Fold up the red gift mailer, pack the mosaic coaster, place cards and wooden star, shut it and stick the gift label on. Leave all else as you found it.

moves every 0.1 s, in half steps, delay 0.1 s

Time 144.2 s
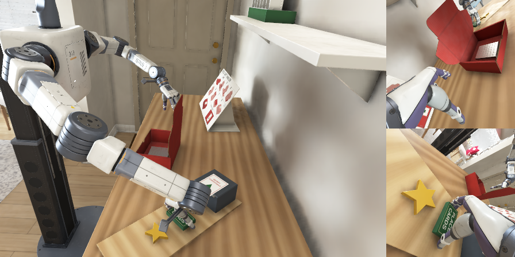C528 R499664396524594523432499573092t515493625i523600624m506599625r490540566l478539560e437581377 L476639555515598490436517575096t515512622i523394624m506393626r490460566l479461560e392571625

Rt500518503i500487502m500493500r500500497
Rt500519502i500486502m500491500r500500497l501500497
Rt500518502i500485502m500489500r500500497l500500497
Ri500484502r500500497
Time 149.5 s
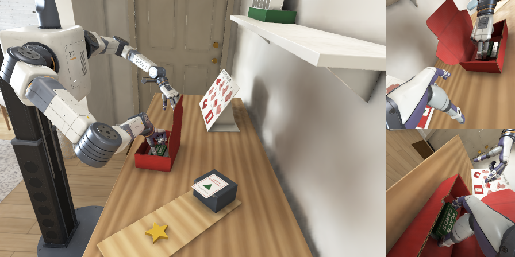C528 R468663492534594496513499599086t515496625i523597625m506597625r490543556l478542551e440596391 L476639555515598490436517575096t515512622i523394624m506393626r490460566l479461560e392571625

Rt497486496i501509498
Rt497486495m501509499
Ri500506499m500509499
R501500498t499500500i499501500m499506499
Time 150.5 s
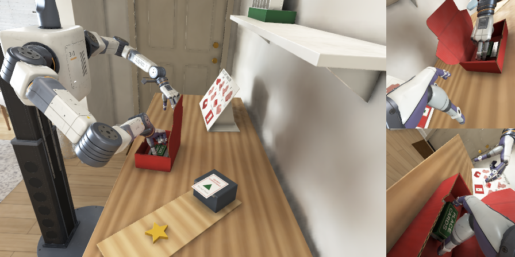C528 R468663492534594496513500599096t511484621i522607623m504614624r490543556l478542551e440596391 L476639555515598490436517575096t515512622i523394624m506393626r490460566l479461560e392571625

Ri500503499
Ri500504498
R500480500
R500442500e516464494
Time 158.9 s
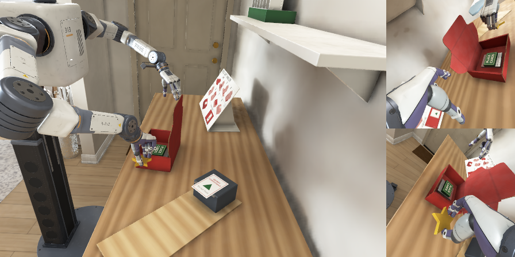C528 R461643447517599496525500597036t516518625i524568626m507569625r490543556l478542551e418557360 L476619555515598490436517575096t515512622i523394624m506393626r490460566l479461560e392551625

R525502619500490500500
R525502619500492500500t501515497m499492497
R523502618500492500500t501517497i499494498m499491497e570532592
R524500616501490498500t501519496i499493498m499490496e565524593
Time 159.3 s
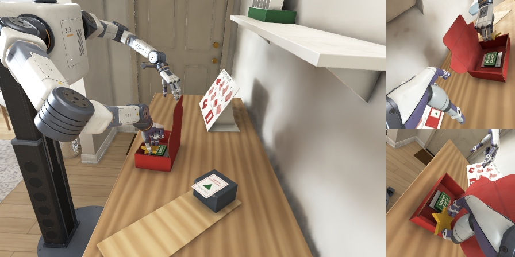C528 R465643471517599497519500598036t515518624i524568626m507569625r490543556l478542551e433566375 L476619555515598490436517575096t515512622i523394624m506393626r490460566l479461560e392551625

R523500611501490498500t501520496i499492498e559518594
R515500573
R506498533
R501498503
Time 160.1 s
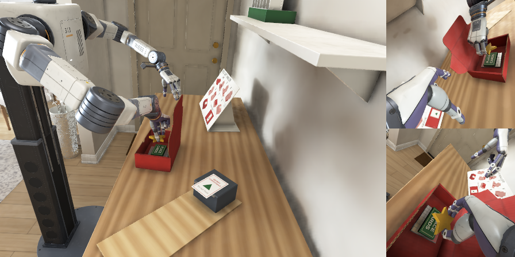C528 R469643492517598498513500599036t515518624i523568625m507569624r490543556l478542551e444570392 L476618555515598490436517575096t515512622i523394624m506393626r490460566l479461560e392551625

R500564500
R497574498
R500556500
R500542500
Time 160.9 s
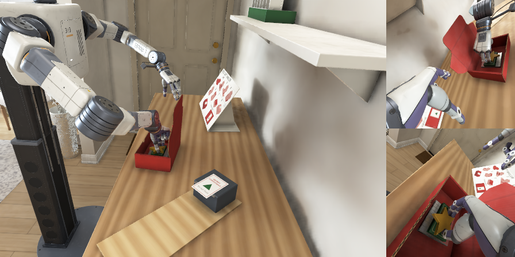C528 R469659492517598498513499599036t515517624i523567625m507568624r490543556l478542551e442578396 L476619555515598490436517575096t515512622i523394624m506393626r490460566l479461560e392551625

Rt501519497i500494499m499491497
Rt501521496m499490497
hold
Le497510498
R499506497m499490496 Le493522495
Le489530495
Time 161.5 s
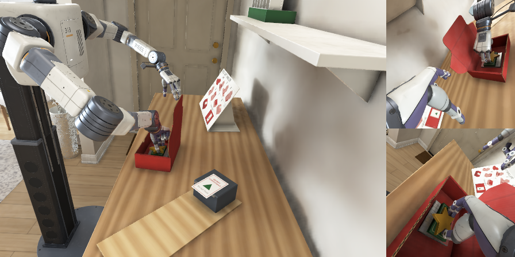C528 R469659492517598499513499599035t515518624i523567625m507568624r490543556l478542551e441578396 L476618555515598490436517575096t515512622i523394624m506393626r490460566l479461560e392552625

Le489530495
Le487532494
Le488534492
Le488540489
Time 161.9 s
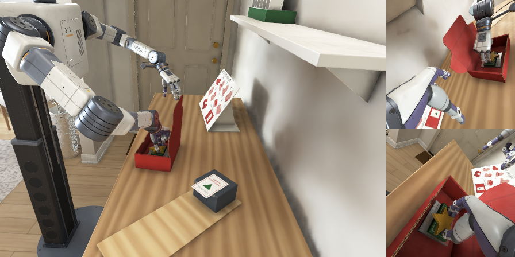C528 R469659492517598499513499599035t515518624i523567625m506568624r490543556l478542551e441578396 L476619555515598490436517575096t515512622i523394624m506393626r490460566l479461560e390557624

Le485546487
Le482552483
Le482556480
Le486548481
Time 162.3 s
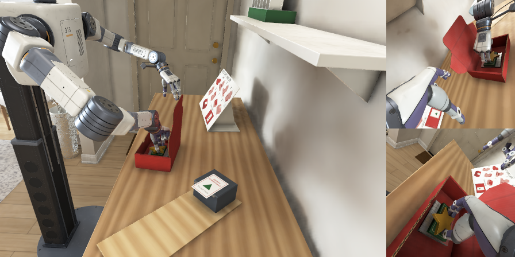C528 R469659492517598499513499599035t515518624i523567625m506568624r490543556l478542551e441578396 L476619555515598490436517575096t515512622i523394624m506393626r490460566l479461560e385569621

hold
hold
hold
Rt501514498i500495499m499493498 L491496477495502494500
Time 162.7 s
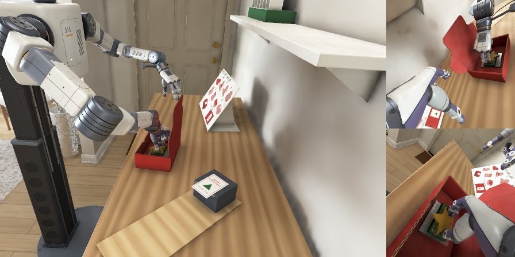C528 R469659492517598499513499599035t515518624i523567625m506568624r490543556l478542551e441578396 L476619555515598490436517575096t515512622i523394624m506393626r490460566l479461560e384572620

Rt500504500i500499500m500498500 L481490453487502487500
R499504497t500499500i500501500m500501500 L473486437484502484500
Rt500497500i500504500m500503500 L473486437482502483500
Rt500496500i500507500m500506500 L474486439482502483500
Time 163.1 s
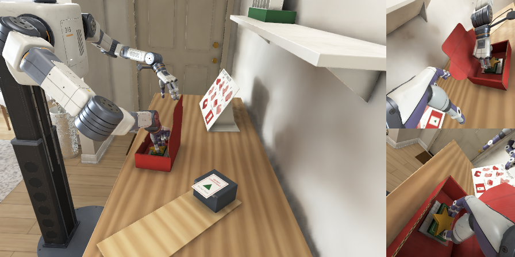C528 R469659492517598499513499599037t515516625i523567625m506569625r490543556l478542551e441578396 L474617548522596484438526574096t515512622i523394624m506393626r490460566l479461560e382573619

R500496500t500484499i500524500m500521500r500500503l500499501 L477488438482500483500
R500466500t500486499i500530499r500499504l501498505 L481488439482498483500
R500434500t500492500i501528498r500498507l501497505 L486488439482496483500
R496414492501504498500i501506499m500504500l501498505 L489486442482496483500
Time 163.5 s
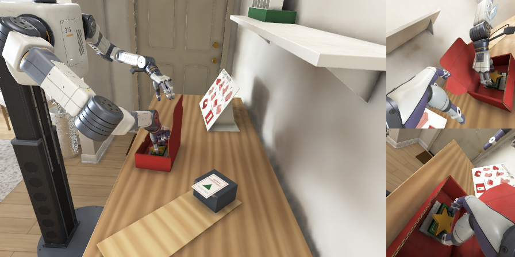C528 R469657492517599498513500599070t515503624i523589625m506587625r490542559l478541552e442577395 L470614535532591473442541571096t515512622i523394624m506393626r490460566l479461560e377579616

R486420481506510499500i500495501m500501501r500500503l500500503 L492486441484494484500
R472450466510520500500i500492502r500500502l500500503 L495488443485492483500
R463482455514530500500r500500502 L500488447485488483500
R457504449517534500500i500498500 L503488449486488485500
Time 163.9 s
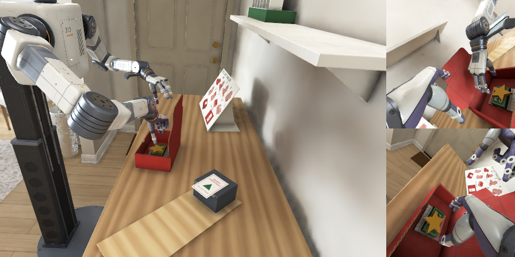C528 R467642489518598500519496598076t515502625i523593625m506591625r490541564l478539558e439573387 L469611524543583465445555563096t515512622i523394624m506393626r490460566l479461560e372591607

R457508449520534499500r500499501l501500501 L507488451486486485500
R456508451518534498500r500499501 L508490452486486485500
R455508449518534498500 L509492455486486485500
R455508449518534498500e398524454 L511492456487486487500
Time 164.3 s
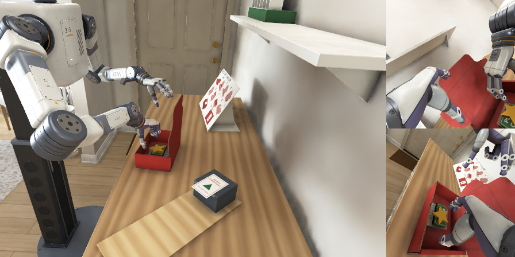C528 R459643479519598508541484590075t515502625i523591625m506591625r490540566l479539559e421582375 L470609514555574462446566552096t515512622i523394624m506393626r490460566l479461560e366605591

R457508449518534498500 L511492456487486487500
R457508449518536498500 L515492454487484487500
R457508449518534498500 L518490456487486487500
R456512451517534500500 L524492461489488488500
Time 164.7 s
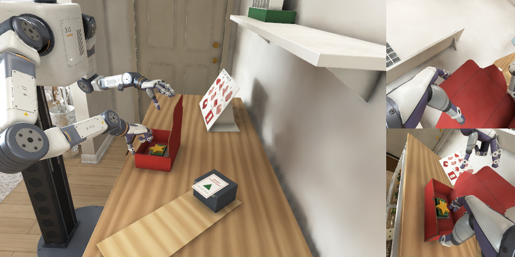C528 R451644469523596516561474575075t515502625i523591625m506591625r490540566l479539560e401586366 L473607506565566462448575541096t515512622i523394624m506393626r490460566l479461560e361614574

R461516454516532499500 L531494465491490489500
R474524470511520498500 L538496473494492491500
R489530485504510498500 L544498479496494495500
R498532496 L550502488
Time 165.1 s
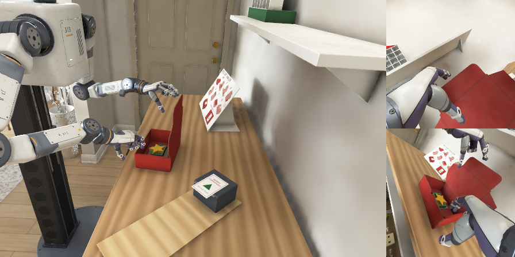C528 R443647461527594521574466558075t515502625i523591625m506591625r490540566l479539559e382587363 L479605499573558463452581533096t515512622i523394624m506393626r490460566l479461560e362618560

R502530501 L549506492
L531518497
R499508502 L508530498
L487536501
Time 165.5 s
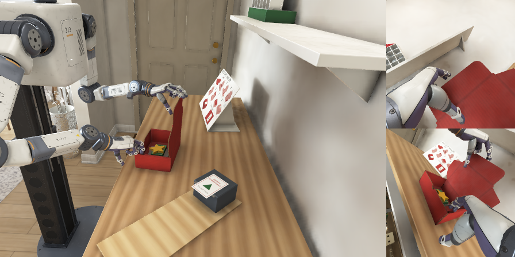C528 R444652460528594521574465557075t515502625i523591625m506591625r490540566l479539560e380589364 L488606497573557464452582531096t515512622i523394624m506393626r490460566l479461560e370619557

L476532503
L467528506
L464530507i501505502
L462534506i501509503
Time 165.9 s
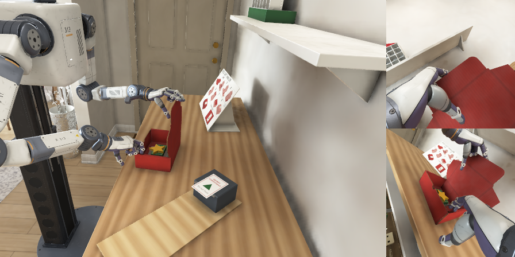C528 R443652460528594520574465557075t515502625i523591625m506592625r490540566l479539560e379590365 L484611497574556463453583531096t515512622i523387621m506393626r490460566l479461560e366618560

L465540505i501512505
L471544504i500516506
Rm500498500 L474550502i500520508
Rm500497500 L480560501i500525510
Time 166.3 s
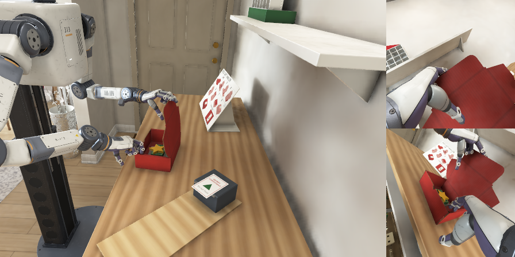C528 R443652460528594520574465557075t515502625i523591625m506593625r490540566l479539560e379590365 L476614498575555463454584529096t515512622i524380618m506393626r490460566l479461560e359616563

L487570501i500528511
L497578501i499533512
R506504499501500503500 L507560500i499524506
Rm500498500 L508552498i499519505r500499501
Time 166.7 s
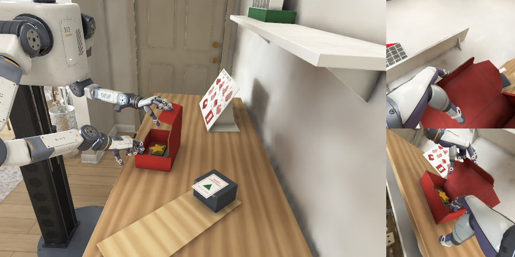C528 R443652461528594521574465557075t515502625i523591625m506591625r490540566l479539560e379590365 L473623499574555463453583530096t515512622i524394624m506393626r490460565l479461560e356615566

L510550500m501501499
L513544499i498511502
Rm500498501 L514536500i498506501
Rm500498501 L510524500i499501500
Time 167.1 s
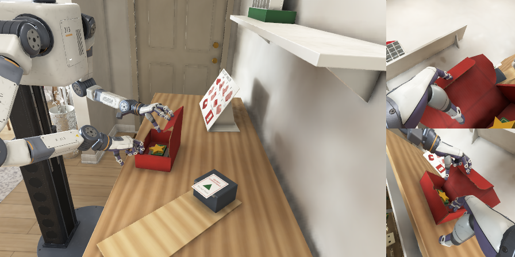C528 R443652461528594521574465557075t515502625i523591625m507592625r490540566l479539560e379590364 L474631498574556463453583531096t515512622i524407628m507393625r490460566l479461560e359615567

Li499497500
Li500495499m499503501
Li500494498
Li500493498
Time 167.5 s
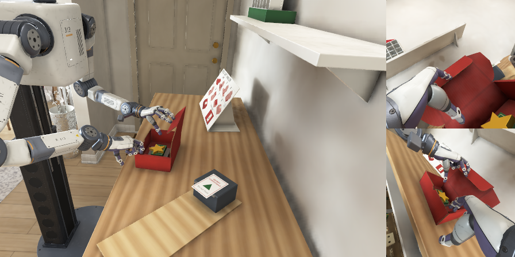C528 R443652461528594521574465557075t515502625i523591625m507591625r490540566l479539560e379590364 L475634498574557463452582531096t515512622i523404627m507392624r490460566l479461560e360616568

Li501492498m499504502
Rm499499501 Li501491497
Lm500505502
Lm500506501
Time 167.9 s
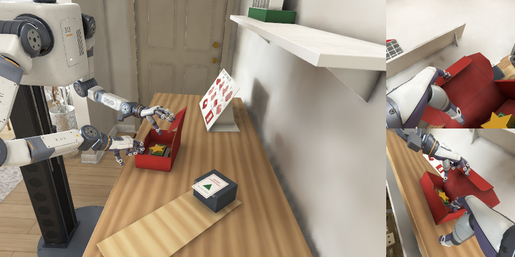C528 R443652461528594521574465557075t515502625i523591625m507591625r490540566l479539560e379590364 L475634498574557463452582531096t515512622i523397625m506391625r490460566l479461560e360616567

L493498500t500485502i500514501m500515500
L476490503i500516502
L459482506
L448476508i500504500m500510500
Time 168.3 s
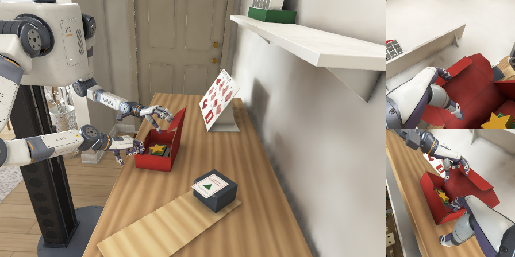C528 R443652461528594521574465557075t515502625i523591625m506591626r490540566l479539560e379590364 L473633499574557463452582531084t515502624i523407626m506400625r490460566l479461560e358615568

L443472509t500499498m500505500
L440470510t500500498m500505500
R502494494 L454470522504504505500t500502500i500499500m500501500
R498476489 L484472545513514513500t500494500i500504500m500505500r500500499l500500499
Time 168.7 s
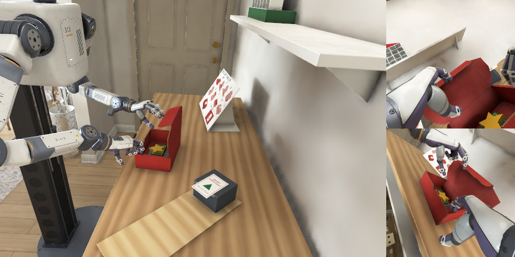C528 R443652461528594521574465557075t515502625i523591625m506591626r490540566l479539560e379590364 L462628500573557464452582531072t515496624i523411626m506408625r490460566l479461560e347611569

R501458481497496501500m500500499 L511474561520522521500t500491500i500505500m500506500r500500497l501500497
R506450473494492498500 L525476570522526525500t500496500i500501500m500502500r500500499l500500499
R517448465491486499500 L525478570522526525500t500504500i500497500m500499500r500500501l500500501e592438634
R524446458489482498500 L523476569523528523500e605412637
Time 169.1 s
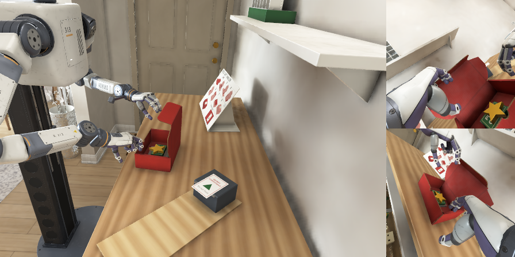C528 R443646457527594520573466560074t515502625i523591625m506591625r490540566l479539560e381584360 L461623510562569462447572546062t515490625i523414626m506413625r490460564l479461558e352604587

R533444455489480498500 L523476562524528521500e615386633
R537444453487480498500 L527476560525530520500e628358624
R539444457487480498500 L530478559525528517500e623348599
R538442466489480498500 L532480559525528513500e600364566
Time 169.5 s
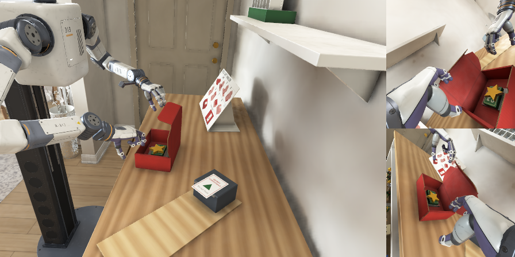C528 R449635449527595516564470571075t515502625i523591625m506591625r490540566l479539560e388568353 L464619522543583464449555566070t515495625i523411626m506411625r490460566l478461560e374584613

R536440472492482497500 L534480557525528510500e567408534
R536436479495484497500 L534478550524530507500e545454512
R536432486495484497500 L533474544523534506500
R538430494495486497500 L535474544524534504500
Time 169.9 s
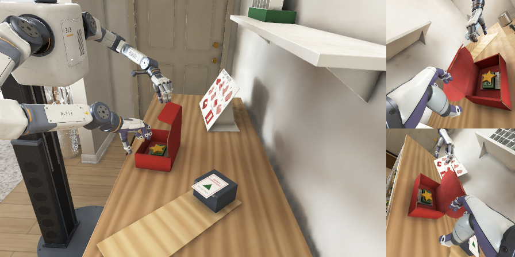C528 R456623443527595513554473580075t515502625i523591625m506591625r490540566l479539560e393555349 L470616534531591473459539583070t515496625i523411626m506411625r490460566l478461560e389564622

R533438498497488498500 L533478537519530504500
R520464499 L520488521512518503500
L507496507
hold
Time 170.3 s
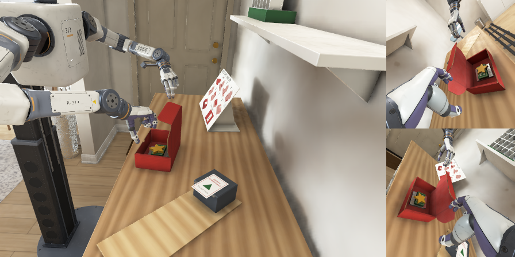C528 R463612442528595513547474584075t515502625i523591625m506591625r490540566l479539560e396549349 L476612541523595479476527593070t515496625i523411626m506411625r490460566l478461560e395565621

hold
hold
R502500501
hold
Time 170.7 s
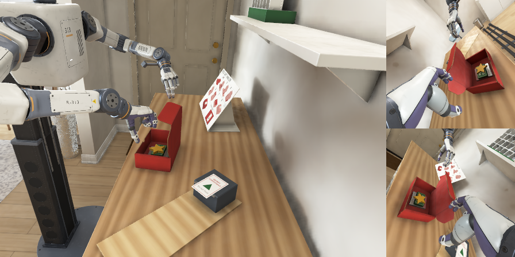C528 R462612442528595513547474584075t515502625i523591625m506591625r490540566l479539560e396549349 L476611542523595480476526594070t515496625i523411626m506411625r490460566l478461560e395565621

R502500501 L502500501
hold
hold
hold
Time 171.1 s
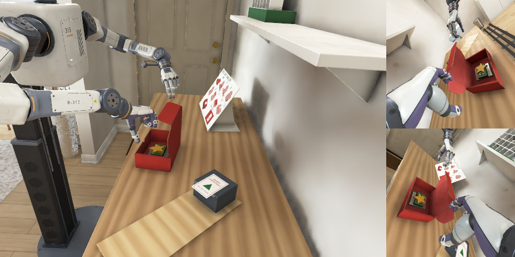C528 R463612442528595513547474584075t515502625i523591625m506591625r490540566l479539560e396549349 L476612542523595480476526594070t515496625i523411626m506411625r490460566l478461560e395565621

hold
Re494506498
Re492516502
R500500500e487524501
Re486528503
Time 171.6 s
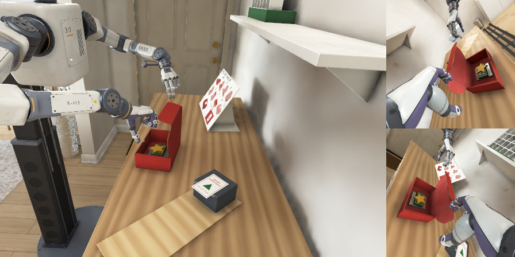C528 R463612442528595514547474584075t515502625i523591625m506591625r490540566l479539560e395551349 L476612542523595480476526594070t515496625i523411626m506411625r490460566l478461560e395565621

Re486526503
Re486526503
Re485528504
Re484532506
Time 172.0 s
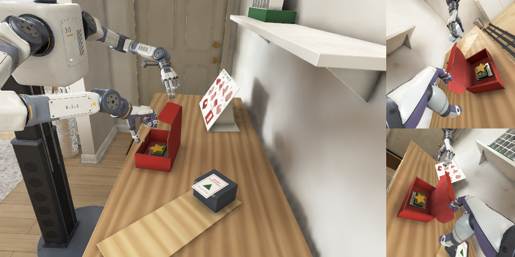C528 R463612442528595514547474584075t515502625i523591625m506591625r490540566l479539560e393556349 L476612542523595480476526594070t515496625i523411626m506411625r490460566l478461560e395565621

Re483534508
Re482538509
Re480542511
Re479546512
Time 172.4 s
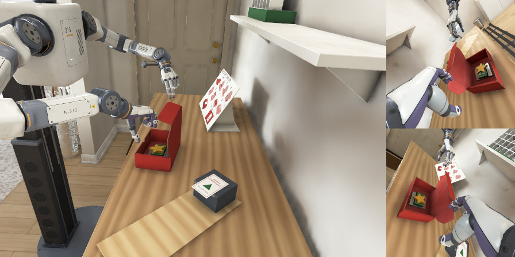C528 R463612442528595514547474584075t515502625i523591625m506591625r490540566l479539560e389562351 L476612542523595480476526594070t515496625i523411626m506411625r490460566l478461560e395565621

Re479550517
Re475554522
Re480544518
hold
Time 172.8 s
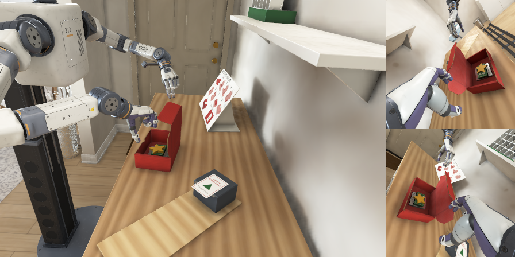C528 R463611442528595514547474584075t515502625i523591625m506591625r490540566l479539560e385572354 L476611542523595480476526594070t515496625i523411626m506411625r490460566l478461560e395565621

hold
hold
hold
R510496507502486501500t500502499i500498500m500498500 L507496490498516499500
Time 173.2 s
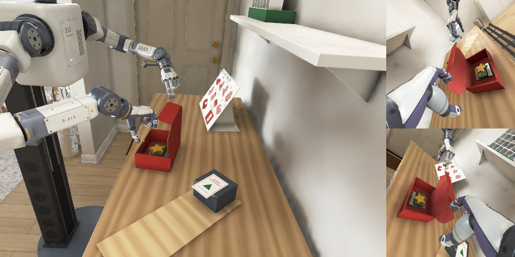C528 R463612442528595513547474584075t515502625i523591625m506591625r490540566l479539560e384574355 L476612542523595480476526594070t515496625i523411626m506411625r490460566l478461560e395565621

R519492515503470499500t501502500i500497500 L515492479497530501500
R528490519504460501500t501509500i500493500m500494500r500500498l500500498 L521490473496540502500
R530492520504460501500t500501500i500499500m500500501r500501500l499500500 L524490473496540502500
R530490520504460501500i500502500m500501500r500500501l500500501 L521490473496540502500
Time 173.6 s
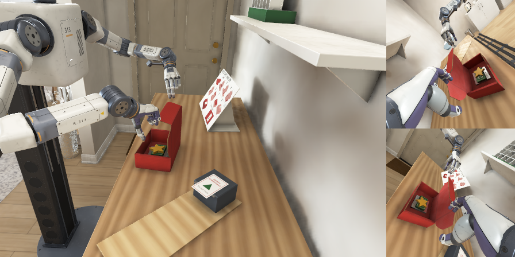C528 R466610445524595520530473591065t515507625i523586625m506587625r490540565l479539559e390575356 L479610538518595474495528596070t515496625i523411626m506411625r490460566l478461560e401570617

R527488521506460499500i500503500r500500501l500500501 L518490471496540502500
R524488521506458499500 L516490472496540502500
R527490521504458501500 L519490472497540501500
R529490522504460501500 L521490473497540501500
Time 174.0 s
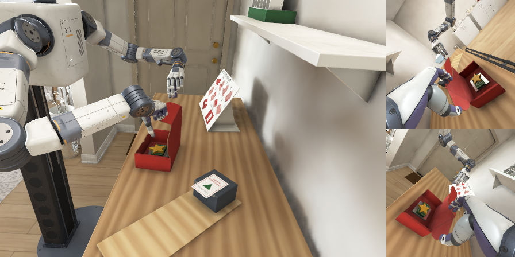C528 R471608450518594529504470595070t515505624i523589625m506589625r490540566l478539560e400580362 L482608532509594467520530593070t515496625i523411626m506411625r490460566l478461560e413576608

R529490522504460501500 L522490471496540502500
R527490521504460501500 L519490472496540502500
R527490521504460501500 L519488472496540502500
R527490521504460501500 L519490472497540501500
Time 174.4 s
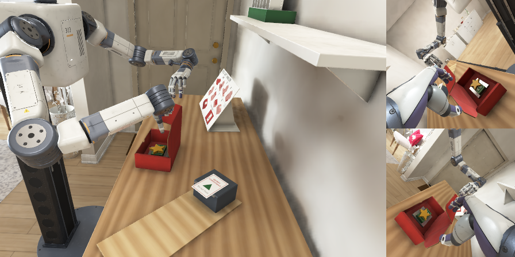C528 R476606454508593536479467592070t515505624i523589625m506589625r490540566l478539560e413584371 L485606527499593464544533583070t515496625i523411626m506411625r490460566l478461560e426578598

R529490522503460499500 L520490470496540502500
R529492522503458499500 L520492470496540502500
R527498521503462499500 L519500472497538501500
R519524515503474499500 L512526482498526499500e536488452
